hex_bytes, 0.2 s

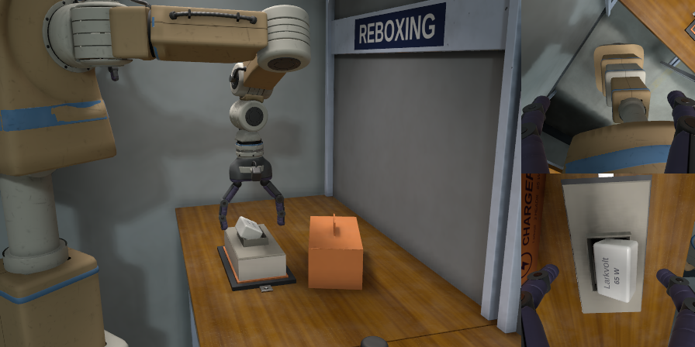R -26 355 1012, 1 100 -2, -99 1 -14, 110, tips 0 -63 146, 0 63 147. L -413 35 1230, 0 100 0, 80 0 -60, 126, tips 0 75 146, 0 -74 147. Base. Camera 459, -1 24 97, 100 2 0

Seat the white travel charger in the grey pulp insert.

8067E97957B28FDB0E21A8008008008008008007FC7FF800800800800000800800800800800800800800800
